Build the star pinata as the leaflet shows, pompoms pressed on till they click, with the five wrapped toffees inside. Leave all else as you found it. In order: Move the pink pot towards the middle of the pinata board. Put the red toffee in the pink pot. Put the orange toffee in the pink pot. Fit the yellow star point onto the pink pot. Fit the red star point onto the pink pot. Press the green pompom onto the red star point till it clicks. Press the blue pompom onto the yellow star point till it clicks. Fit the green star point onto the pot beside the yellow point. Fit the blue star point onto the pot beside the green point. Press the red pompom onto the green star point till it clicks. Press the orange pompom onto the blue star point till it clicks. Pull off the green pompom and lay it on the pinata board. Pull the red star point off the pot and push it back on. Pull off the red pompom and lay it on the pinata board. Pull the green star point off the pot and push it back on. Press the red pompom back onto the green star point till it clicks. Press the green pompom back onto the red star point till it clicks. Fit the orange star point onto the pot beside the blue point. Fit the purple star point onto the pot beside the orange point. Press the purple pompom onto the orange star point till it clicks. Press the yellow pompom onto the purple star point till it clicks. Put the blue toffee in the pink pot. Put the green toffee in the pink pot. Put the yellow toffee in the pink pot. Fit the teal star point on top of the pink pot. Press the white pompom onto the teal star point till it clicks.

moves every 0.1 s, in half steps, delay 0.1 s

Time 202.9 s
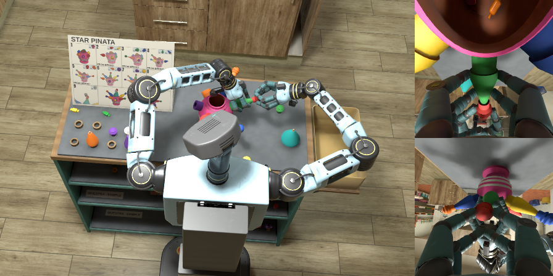C558 R566878528414547520483510402023t519481630i519520631m481505626r481494626e644847447 L552889528547588501497501600038t518527630i519472631m481482630r481518630e461825489

R499498498 L495500498m500512495
R504496499 L493502498
R508494499 L490502497t500484496i500524493m500515494r500485494
R510492498 L489504498t500482495i500527491m500518493r500482493
R512492498 L487504498t500480494i500529489m500521491r500479491
R515490499 L484506497
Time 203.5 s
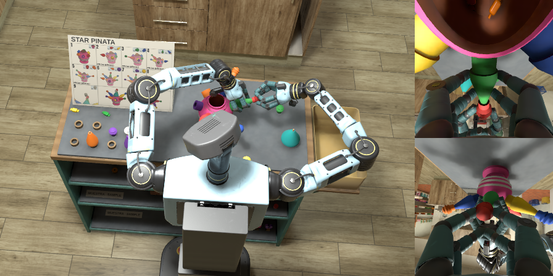C558 R566877528414546520483510402023t519482631i519521631m481505626r481494626e644847447 L552889528548588501497501600038t518527631i519472631m481482630r481518630e461825489

R515490499 L482508498r500480491
Lr500479491
hold
hold
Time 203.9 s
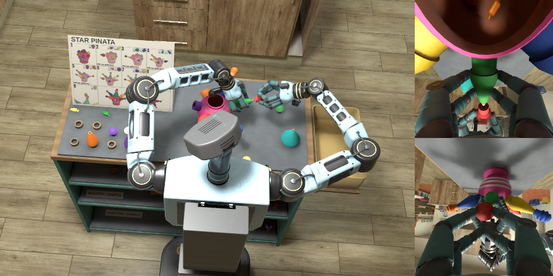C558 R569876528414546520483510402023t519482631i519521631m481505626r481494626e644847446 L551889528548588501497500600038t518527631i519473631m481482630r481518630e460825489

hold
L493506498
R496498499
R494498500
hold
